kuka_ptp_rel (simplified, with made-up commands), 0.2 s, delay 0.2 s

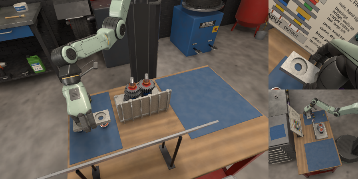R joints 11 38 65 24 -75 -42, 785 -46 151, 0 -1 -100, 86 51 -1, 52, tips 20 20 149, 31 91 150, 8 91 150, -14 51 68. Torso joints 707. Base. Camera 1082 241 666, -68 -20 -70, -23 97 -6

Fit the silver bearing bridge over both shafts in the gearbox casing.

PTP_REL {A1 -0.67, A2 -2.43, A3 6.21, A4 -0.54, A5 -3.24, A6 2.10}
GRIP(37.0)
